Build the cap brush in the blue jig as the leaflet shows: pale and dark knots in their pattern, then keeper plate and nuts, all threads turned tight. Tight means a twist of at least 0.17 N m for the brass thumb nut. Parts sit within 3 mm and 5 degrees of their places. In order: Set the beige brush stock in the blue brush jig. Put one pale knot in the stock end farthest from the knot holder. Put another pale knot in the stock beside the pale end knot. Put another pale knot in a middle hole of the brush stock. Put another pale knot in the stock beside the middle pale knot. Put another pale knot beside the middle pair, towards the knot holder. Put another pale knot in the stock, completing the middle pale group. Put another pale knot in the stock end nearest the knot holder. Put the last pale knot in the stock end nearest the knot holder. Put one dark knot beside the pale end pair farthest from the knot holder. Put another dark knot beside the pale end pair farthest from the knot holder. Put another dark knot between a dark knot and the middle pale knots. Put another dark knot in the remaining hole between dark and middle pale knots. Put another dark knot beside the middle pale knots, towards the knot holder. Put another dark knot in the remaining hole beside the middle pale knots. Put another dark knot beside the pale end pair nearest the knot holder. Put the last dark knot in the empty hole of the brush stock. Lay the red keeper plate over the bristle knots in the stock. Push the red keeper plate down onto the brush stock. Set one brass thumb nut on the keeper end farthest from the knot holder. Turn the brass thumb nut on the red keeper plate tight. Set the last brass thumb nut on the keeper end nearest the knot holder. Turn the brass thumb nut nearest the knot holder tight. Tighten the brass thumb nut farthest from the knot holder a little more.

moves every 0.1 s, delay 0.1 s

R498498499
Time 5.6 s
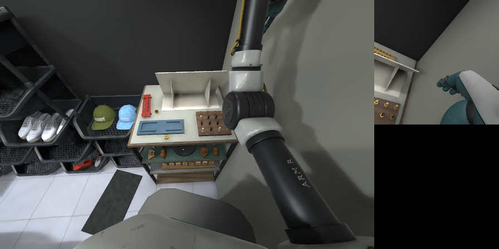C550 R555540379500600500523500597096t515488623i521606624m504606625r487607622l472604602e538555312 E513550

Rt507504501i500503499m500501500
Rt537527501i501509496m500509499r500504499
Rt558557487i503525486m500522495r499513495l497504497
Rt551582467i505531479m500539482r497528485l494509493
Rt512589453i505530475m500536479r495531480l490516486
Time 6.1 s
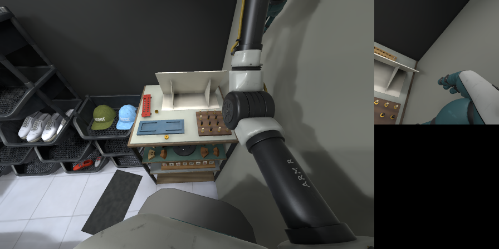C550 R555540379500600500523500597083t563524620i523621617m504622623r487615619l471605602e538555312 E513550

Rt487563463l491516485
Rt479533481i501504496m501508493r498509492l494508492
Rt487510496i499498502m501499501l497503497
Rt495495505i493475519m500478514r501488509l499499500
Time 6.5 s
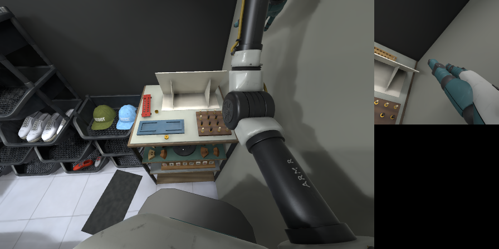C550 R555540379500600500523500597033t564599577i527641600m504652604r483642601l462619591e538555312 E513550

Rt492479511i490441528m499425517r502448520l502477512
Rt483465511i492420521m501400482r506409497l510437506
Rt471456501i497434507m502420456r507414459l515425477
Rt472463496i500464498m503464455r504451450l513446458
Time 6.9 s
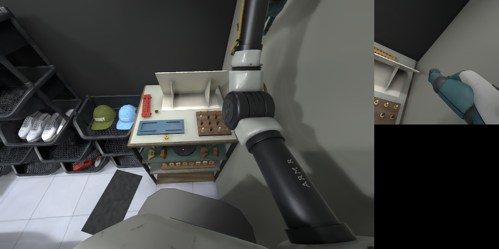C550 R555540379500600500523500597000t547577588i516574629m504561609r487568614l468574605e538555312 E513550

Rt481476494m501493478r502487467l508482463
Rt489488498i500497499l503499483
Rt496497498i501496499m500500498r500500495l501501494
Rt499499498i501496499m500500499 B500502501
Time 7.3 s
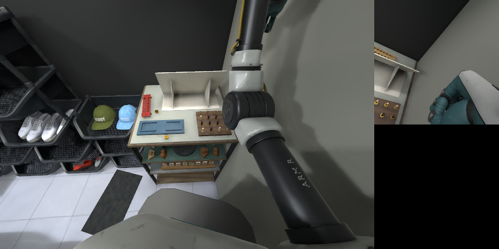C550 R555540379500600500523500597000t523545583i517551626m506544575r490539569l478539561e538555312 E513550

Rt499499498 B501508502
Rr500500499 B503516504
Rt499500498 B505524507
Rt499500499 B506532510
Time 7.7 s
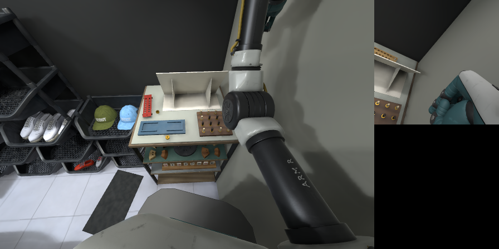C550 R555540379500600500523500597000t522544581i517549625m506544574r490540567l478539560e534555313 E513550

R495499501 B507540512
B508547513
B509553515
B510558517
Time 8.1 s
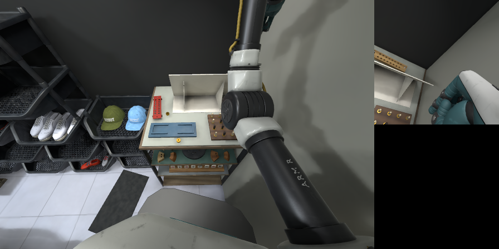C550 R554540379500600500523500597000t521544581i517548625m506544574r490540566l478539560e537555312 E513550

B511563518
B512567519
B512571521
B512572521
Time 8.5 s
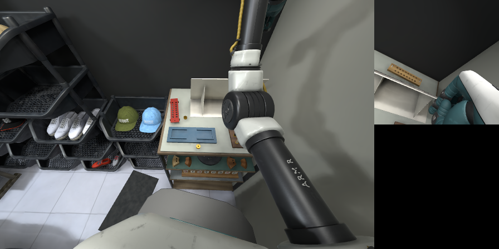C550 R555540379500600500523500597000t521544581i517548625m506544574r490540566l478539560e533555314 E513550

B512574521
B512574521
B512575522
B512573522
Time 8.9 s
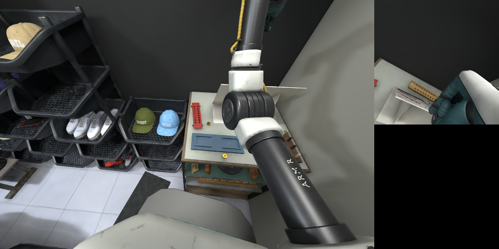C550 R555540378500600500523500597000t521544581i517548625m506544574r490540566l478539560e534555313 E513550

B512571521
B512567519
B511563518
B510559517
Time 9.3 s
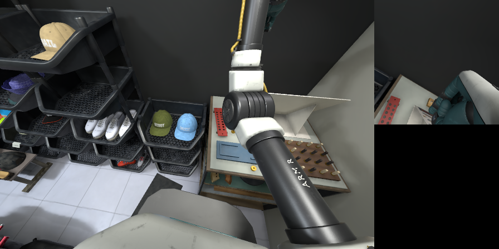C550 R555540379500600500523500597000t521544581i517548625m506544574r490540566l478539560e534555314 E513550

B509553516
B508547514
B507539512
B505531509
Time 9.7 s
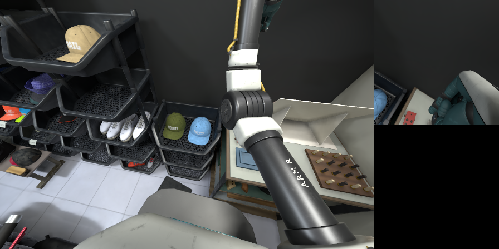C550 R553540380500600500523500597000t521544581i517548625m506544574r490540566l478539560e534555314 E513550

B504523507
B503515504
B502507502
B504505502
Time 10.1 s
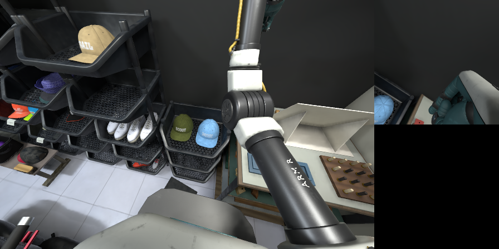C550 R554540380500600500523500597000t521544581i517548625m506544574r490540566l478539560e536555314 E513550

B512510507
B522520512
B531528517
B537534521
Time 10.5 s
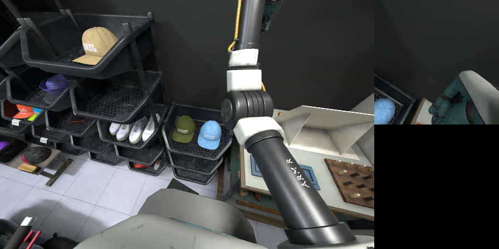C550 R553540381500600501523500597000t521544581i517548625m506544574r490540566l478539560e531555318 E513550

B541537524
B541537523
B537534521
B531528518
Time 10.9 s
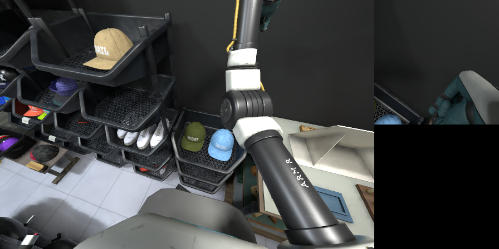C550 R553540380500600500523500597000t521544581i517548625m506544574r490540566l478539560e533555315 E513550

B522520513
B512511508
hold
hold
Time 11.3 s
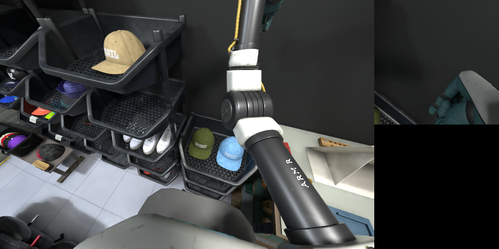C550 R554540379500600500523500597000t521544581i517548625m506544574r490540566l478539560e536555311 E513550

hold
hold
hold
hold
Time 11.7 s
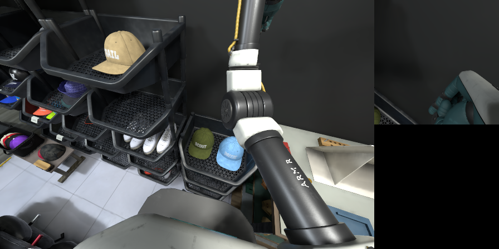C550 R553540379500600500523500597000t521544581i517548625m506544574r490540566l478539560e534555313 E513550

hold
hold
R499500500
R498503501e506505501
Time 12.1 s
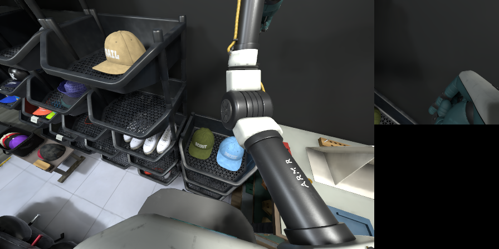C550 R553540379500600500523500597000t521544581i517548625m506544574r490540566l478539560e535555313 E513550

R497509501e506510501
R498516502e506518502
R499522502e507523502
R500530503499500500500e507530502
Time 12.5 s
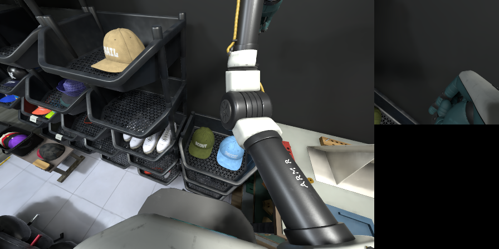C550 R553540379500600500523500597000t521544581i517548625m506544574r490540566l478539560e534557312 E513550

R500535504e506533502
R499531504499500500500e506529502
R499526503499500500500e506525503
R499525503499500500500e507524503
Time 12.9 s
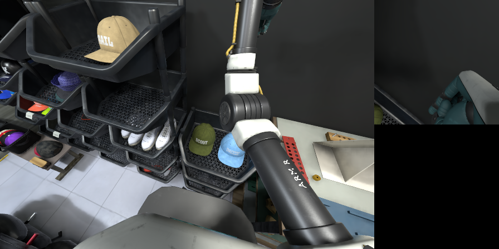C551 R553545379500600499523501597000t521544581i517548625m506544574r490540566l478539560e534559312 E513550

R500527504e507526503
R500525504499500500500e507524503
R500524504499500500500e507523504
R499528504498500501500e507526504
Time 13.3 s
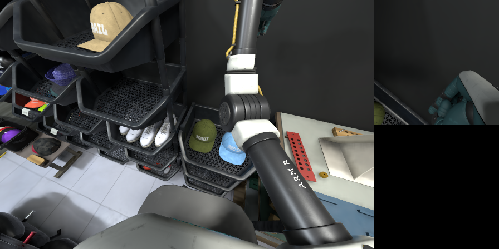C552 R553547378500600497523503597000t521544581i517548625m506544574r490540566l478539560e534560311 E513550

R499531505e507528504
R500530505498500500500e507527504
R500529504498500500500e507527504
R500532504498500500500e507529505
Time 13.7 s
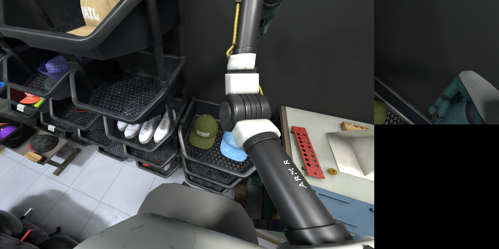C553 R553550377499600495523505597000t521544581i517548625m506544574r490540566l478539560e534562309 E513550

R500534506498500501500e507531505
R500536506498500501500e507532505
R500536506497500501500e507531505
R500535506497500500500e506531505
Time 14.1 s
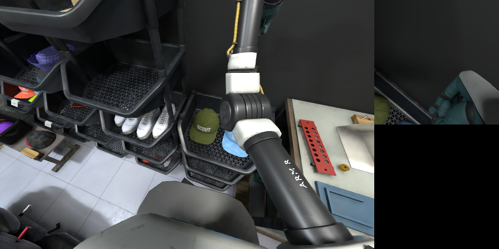C555 R552554376498600492523509597000t521544581i517548625m506544574r490540566l478539560e534564308 E513550

R500531505e507529506
R499523504499500500500e506524506
R499512502499500500500
R498503500
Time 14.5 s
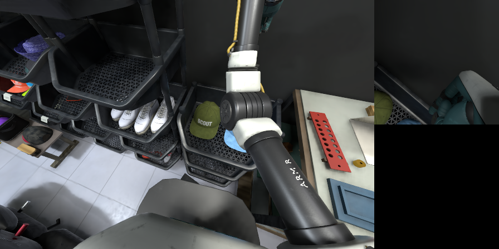C557 R552556374498599489523511597000t521544581i517548625m506544574r490540566l478539560e533563305 E513550

hold
hold
hold
hold
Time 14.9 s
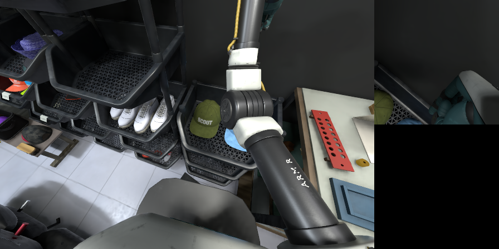C557 R552556374498599489523512597000t521544581i517548625m506544574r490540566l478539560e533563305 E513550

E496500
E479498
E450495
E415492
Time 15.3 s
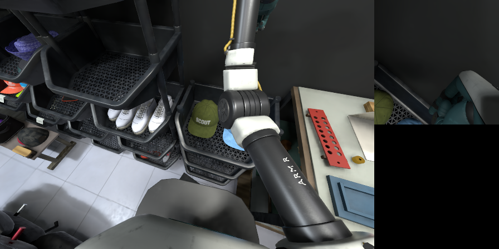C557 R546556375498599488519512598000t521544581i517548625m506544574r490540566l478539560e530563306 E511550

E383489
E362487
E355486
E363487
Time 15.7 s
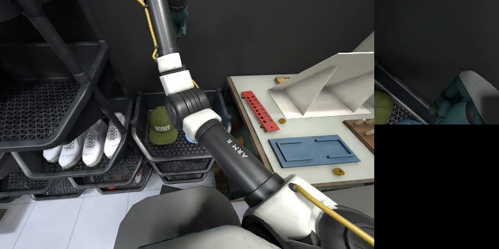C554 R467556377504599489465512593000t521544581i517548625m506544574r490540566l478539560e489563310 E480547

E383489
E415492
hold
hold
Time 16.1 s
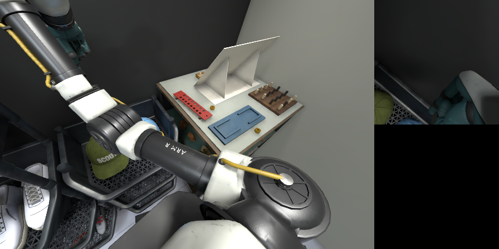C550 R413557350508599492431512571000t521544581i517548625m506544574r490540566l478539560e460564298 E456545

hold
hold
hold
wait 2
R508502510502503499500
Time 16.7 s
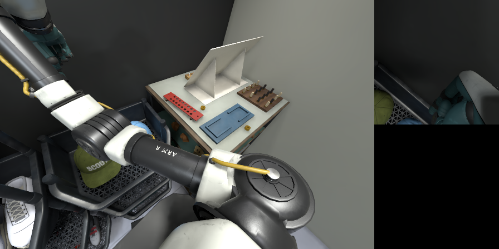C550 R409557348509599492429512569000t521544581i517548625m506544574r490540566l478539560e458564296 E454545

R518505522503506498500
R528507534505510496500
R534508541507512495500
R537509543507513494500
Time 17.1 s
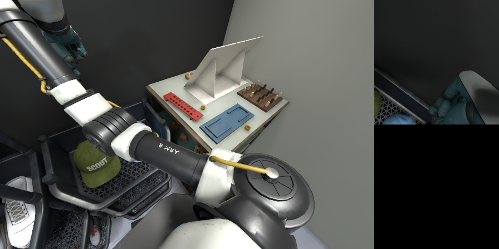C550 R419560360512599497438510578000t521544581i517548625m506544574r490540566l478539560e462567302 E454545

R539509543506513493500
R541509541506513493500
R542509540506514493500
R543509539506514493500
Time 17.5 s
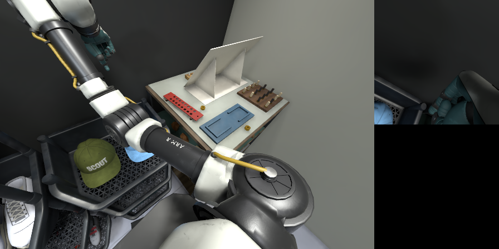C550 R436564377521598502454508588000t521544581i517548625m506544574r490540566l478539560e468570311 E454545

R543508539506514493500
R544508538506514493500
R544508539506515493500
R544508538506514493500
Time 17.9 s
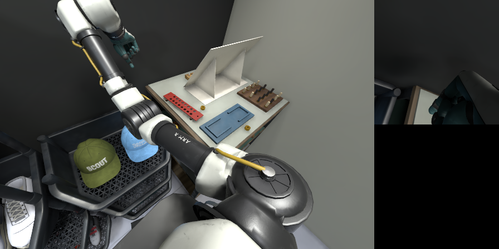C550 R453567393531595504473505596000t521544581i517548625m506544574r490540566l478539560e476573319 E454545

R544509539506514493500
R543509539506512492500
R542509540505511491500
R542508540505509490500
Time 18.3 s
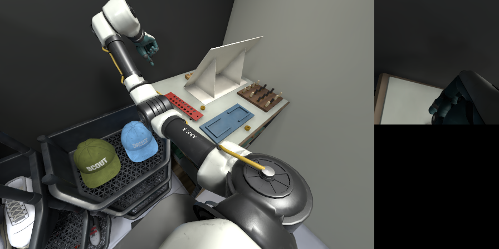C550 R471571409541591504490500600000t521544581i517548625m506544574r490540566l478539560e484572327 E454545

R542509540504507489500
R541509539504504488500
R539508536503502488500
R532506528502500490500
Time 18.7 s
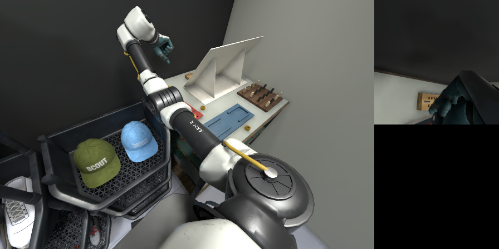C550 R488575425555583504497497600000t521544581i517548625m506544574r490540566l478539560e491567333 E454545

R523504519501499492500
R512502509
R504500502
hold
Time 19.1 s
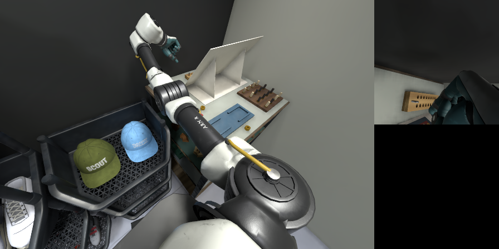C550 R494576431561579505496496600000t521544581i517548625m506544574r490540566l478539560e493564335 E454545

hold
R500499498
R505503502501500502500
R513509509502500505500
R522516516504501509500
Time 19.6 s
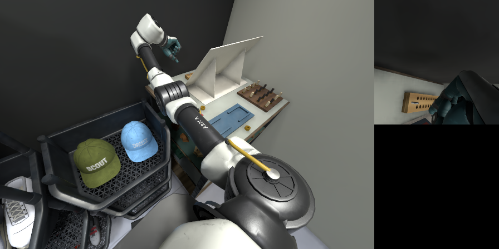C550 R496578433559581506496495600000t521544581i517548625m506544574r490540566l478539560e495565336 E454545

R527521521505500511500
R530524523506500513500
R531525524506500513500
R531524524506500513500
